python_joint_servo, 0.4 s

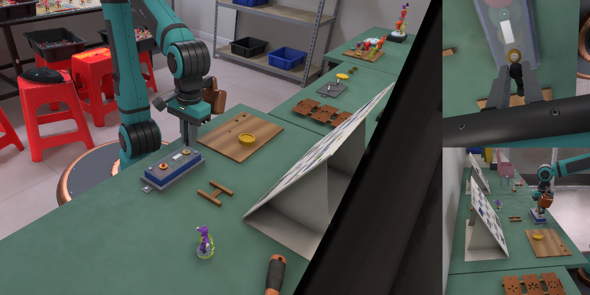R joints 38 -18 128 0 70 -109, 370 -238 76, 1 0 -100, -95 32 -1, 17. Camera 668 -917 570, -24 79 -57, 94 33 6
arm.servo_j([0.656, -0.323, 2.230, 0.000, 1.226, -1.902])
arm.gripper.move(0.017)

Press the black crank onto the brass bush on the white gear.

arm.servo_j([0.662, -0.318, 2.230, -0.001, 1.223, -1.899])
arm.gripper.move(0.000)
